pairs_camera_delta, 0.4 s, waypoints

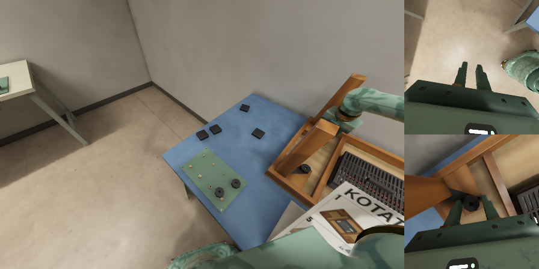R 589 -11 633, 21 53 82, 46 69 -56, 45. L -482 -65 300, -10 48 87, 87 47 -16, 21. Base. Head -15 50. Camera 546, 0 -64 -77

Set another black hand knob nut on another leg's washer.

R: position x=+0 y=-3 z=-4 rotation rx=-0.1 ry=+0.1 rz=+0.0 | L: position x=+1 y=-3 z=-4 rotation rx=+0.0 ry=+0.2 rz=+0.2 | base forward=+0 left=+0 turn_left=+0.0
